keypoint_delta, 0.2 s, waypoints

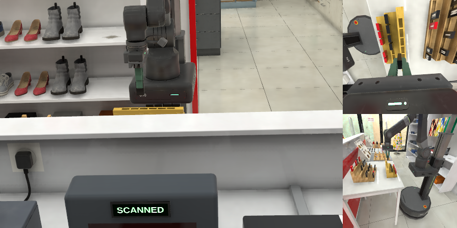R -133 563 1568, 0 100 0, -8 0 -100, 11. Base. Camera 751, -2 40 92, 100 5 0

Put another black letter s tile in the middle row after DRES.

R495528529499500496500500504 B500500500
